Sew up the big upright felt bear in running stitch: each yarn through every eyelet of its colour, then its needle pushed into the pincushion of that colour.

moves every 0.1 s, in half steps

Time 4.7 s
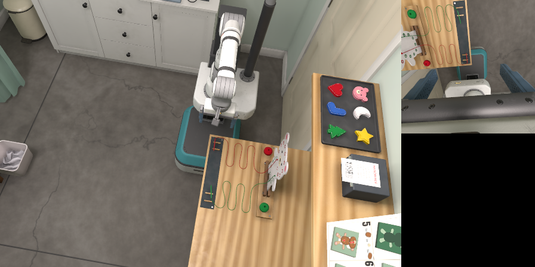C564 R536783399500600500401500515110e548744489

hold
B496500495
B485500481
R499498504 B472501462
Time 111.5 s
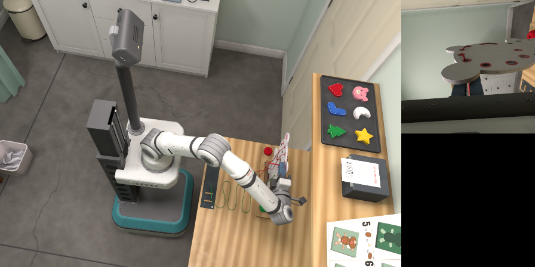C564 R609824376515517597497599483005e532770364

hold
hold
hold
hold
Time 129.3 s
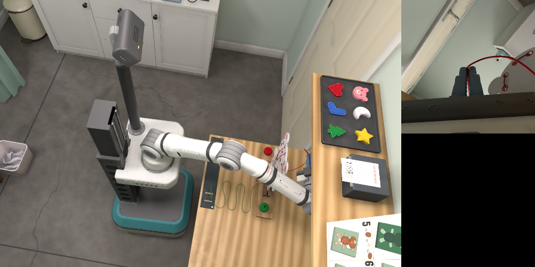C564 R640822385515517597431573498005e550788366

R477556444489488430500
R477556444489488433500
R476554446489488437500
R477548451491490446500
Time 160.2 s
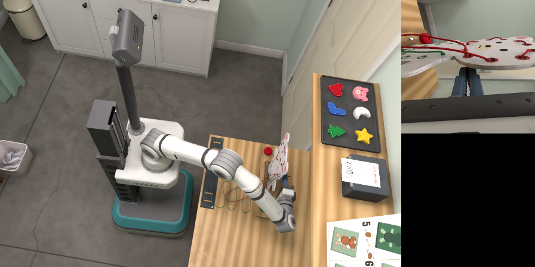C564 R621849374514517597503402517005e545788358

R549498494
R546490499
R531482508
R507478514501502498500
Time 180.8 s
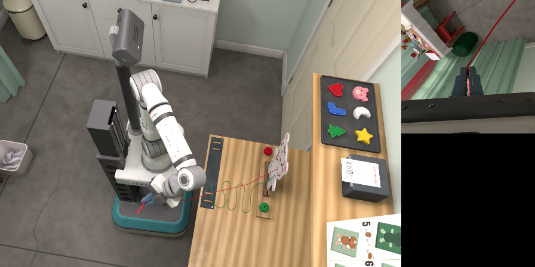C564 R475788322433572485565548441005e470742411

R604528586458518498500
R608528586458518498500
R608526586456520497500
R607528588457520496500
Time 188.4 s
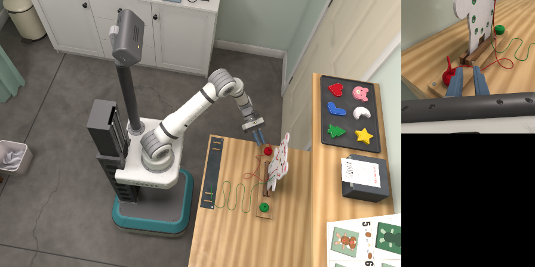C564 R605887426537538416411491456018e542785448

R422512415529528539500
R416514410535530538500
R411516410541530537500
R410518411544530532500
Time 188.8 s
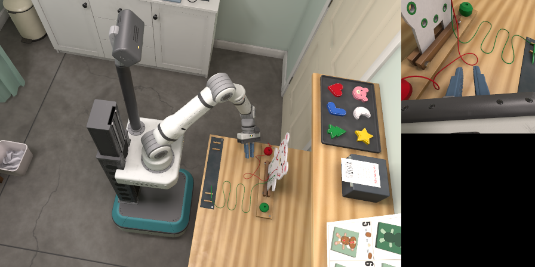C564 R588890408507564424408475471018e539772433

R411516414547528524500
R414514416546526514500
R416508417544524506500
R416504417543524500500
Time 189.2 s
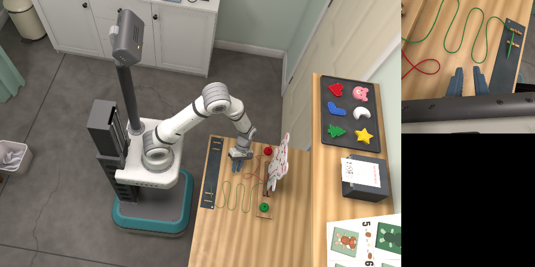C564 R570893390486585450406473479018e532761412

R418504417539524492500
R420504418536524486500
R423506425529522481500
R430506432523522479500
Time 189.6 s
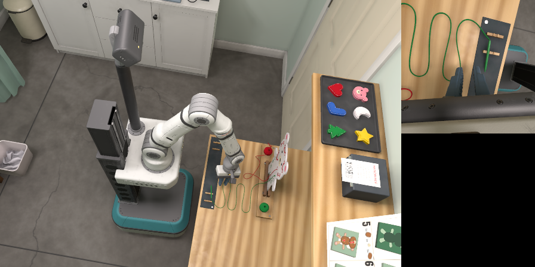C564 R553894373489597476402486490018e519753394

R443506445519518482500
R455504456516516484500
R471502468508510488500
R482502481504506493500
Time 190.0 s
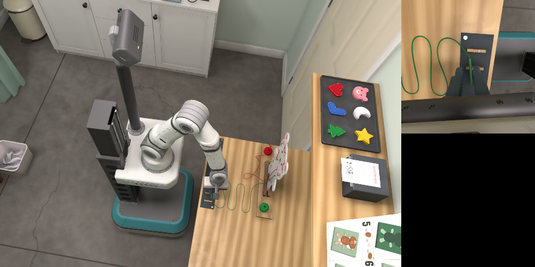C564 R543895363499599488400499500018e511751386

hold
hold
R500498500
hold
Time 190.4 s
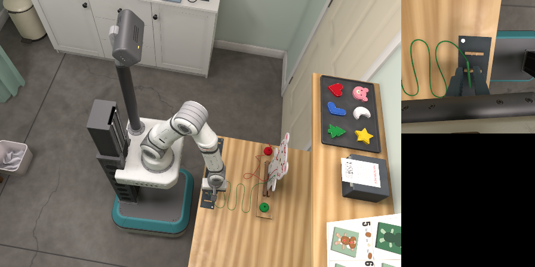C564 R542895363500599489400500501018e510751385

R500500500
R500508500
R500516500
R500528500
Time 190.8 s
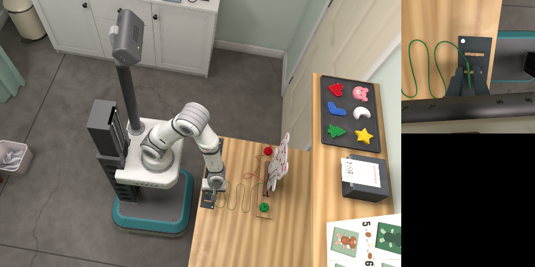C564 R542897363500599489400500501018e512751384

R500538500
R503538499
R503532499
R500522500
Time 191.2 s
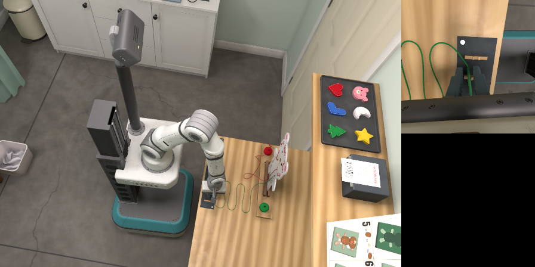C564 R542905362499599489400499501018e519756380

R499516502
R499508502
hold
hold
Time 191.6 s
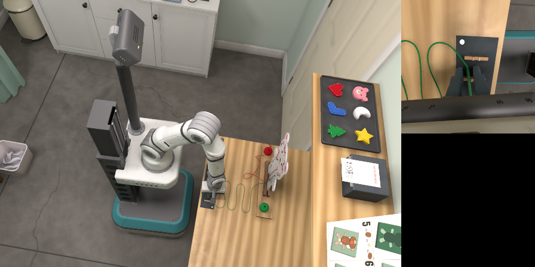C564 R542906363499599489400500501018e522758379

R500500500501500498483
hold
hold
hold
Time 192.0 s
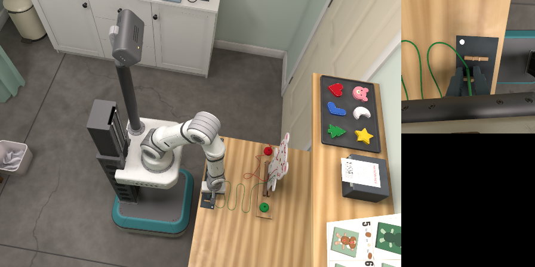C564 R542906363500599490400500501018e521758379

hold
hold
hold
hold
R498498499
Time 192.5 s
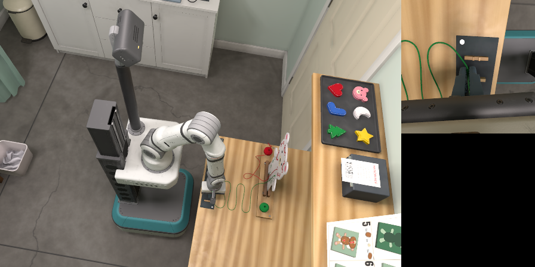C564 R542906363500599490400500501005e521758379

R498492499
R500482500497500501500
R500466500
R500454500
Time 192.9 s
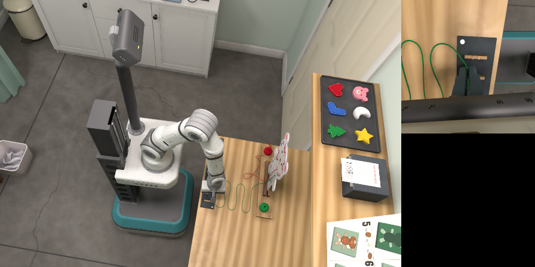C564 R542902363500599488400500501005e518755381

R498448499
R500450500
R500462500
R500476500
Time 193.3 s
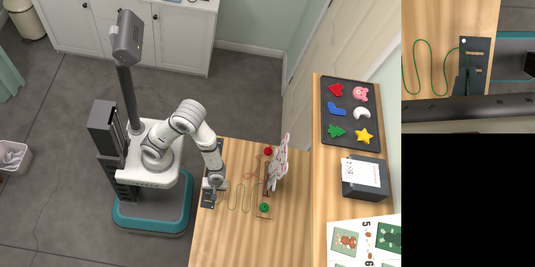C564 R542893363500599488400500501005e507749386

R500488500502500501500
hold
hold
hold
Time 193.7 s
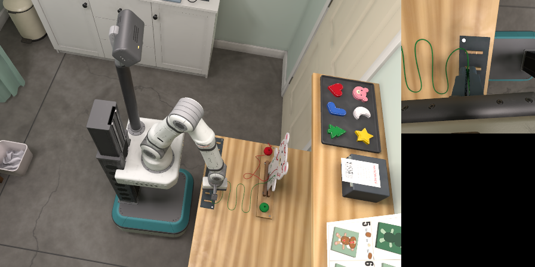C564 R542891363500599489400500501005e506749387

hold
R503496502504506501500
R508492506508514503500
R519484511516528506500
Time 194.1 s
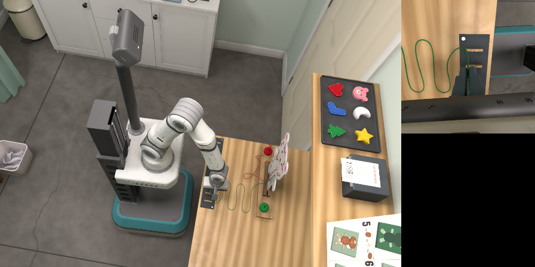C564 R543890363498600493400498508005e506749387

R529476517524540511500
R542464523534552513500
R553456528542564516500
R559452530547570519500
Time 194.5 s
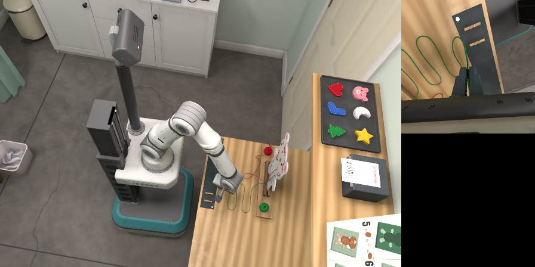C564 R553882369490597521412481545005e509750384

R564452530549570523500
R568450528553568525500
R570448525559564527500
R571444523566558527500
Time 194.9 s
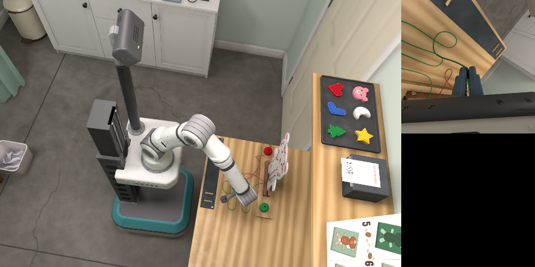C564 R567871374493579561447445564005e517756375

R571440523568554528500
R570436520568552528500
R569434519567552530500
R563440513560546528500
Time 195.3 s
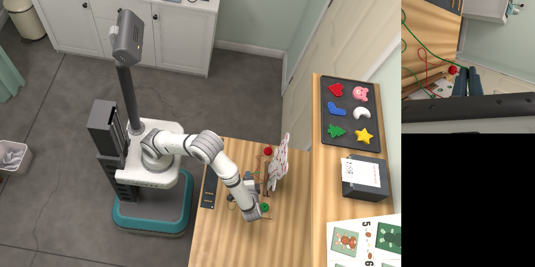C564 R582858378509541591483411542005e525765364

R554450509551538524500
R543474504539530521500
R534498503528522516500
R528530502518514509500
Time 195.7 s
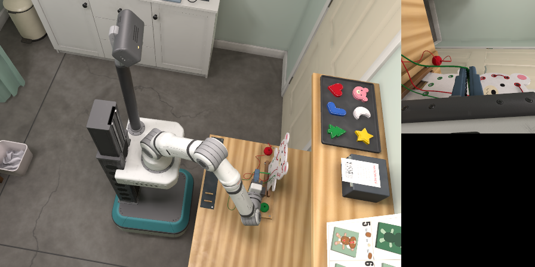C564 R591854379523519595502402519005e529770360

R522552500
R516564498502502501500
R511562498
R507548500
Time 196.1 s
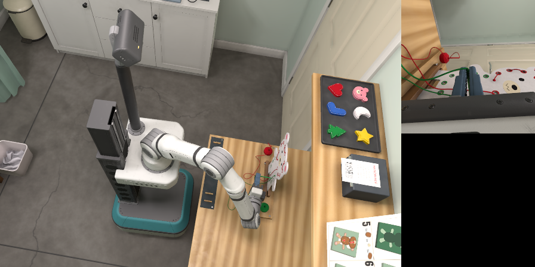C564 R594866379525517595503402517005e536779356

R504532501
hold
R500504500
R498500499
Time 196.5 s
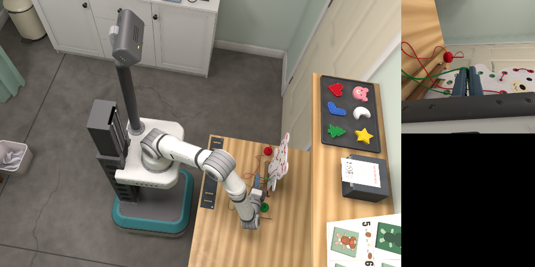C564 R594869379525518595503402518005e537782355

hold
hold
hold
hold
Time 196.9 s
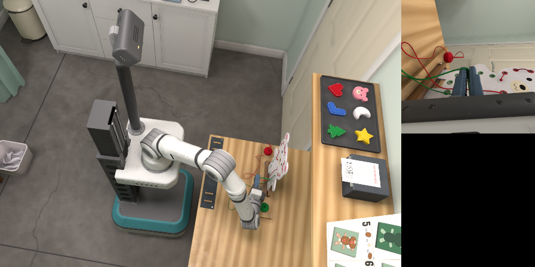C564 R594869379525518595503402518005e537782354

hold
hold
hold
R508498498500502500500
R518496495501504498500
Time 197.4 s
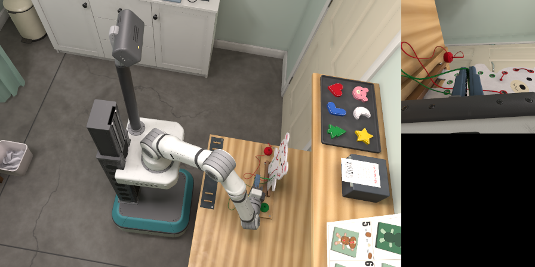C564 R595869379525518595503402517005e537782354

R526498493
R531500494
R534500496
R534498496
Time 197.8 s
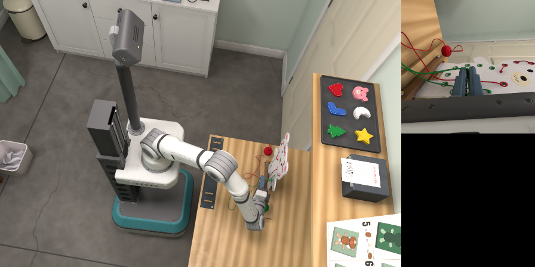C564 R601869378526517595503401517005e540784355

R534498496
R533500493
R529500496
R521500497500500500526
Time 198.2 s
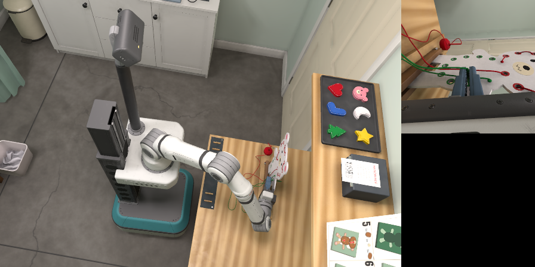C564 R608869376526517595503401517005e543788355

R511500498
hold
R500498500
hold
